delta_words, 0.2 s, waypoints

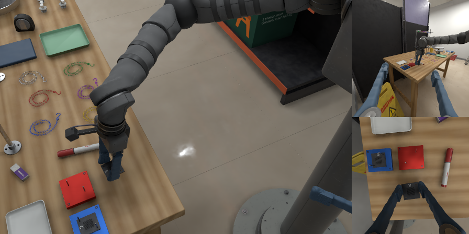R -181 801 489, -17 98 -10, -52 0 86, 46. L 256 609 252, -95 8 32, 32 16 93, 124. Camera 867, 0 77 64, 100 0 0

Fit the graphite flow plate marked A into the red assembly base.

R left 52 up 18 near 22 cw 3 close 8 L right 0
